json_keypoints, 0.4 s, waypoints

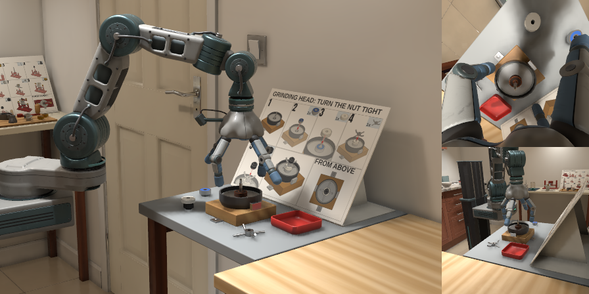R 465 -387 101, 0 0 -100, 99 11 0, 113, tips 0 -65 158, 124 0 138, 0 67 158, -124 0 139. Base. Camera -410 -1645 523, 53 82 -22, 84 -54 0
{"arm": {"points": [464.9, -386.4, 221.4, 398.7, -394.3, 101.5, 530.8, -379.4, 101.3], "thumb": [0.0, -65.1, 157.8], "index": [124.0, 0.0, 138.2], "middle": [0.0, 66.8, 157.7], "ring": [-123.6, 0.0, 138.5]}, "base": [0.0, 0.0, 0.000]}

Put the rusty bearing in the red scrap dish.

{"arm": {"points": [465.0, -386.6, 210.0, 414.9, -389.0, 90.1, 514.9, -385.0, 90.0], "thumb": [0.0, -46.5, 157.8], "index": [124.0, 0.0, 138.4], "middle": [0.0, 48.8, 157.7], "ring": [-123.8, 0.0, 138.0]}, "base": [0.2, 0.0, 0.000]}
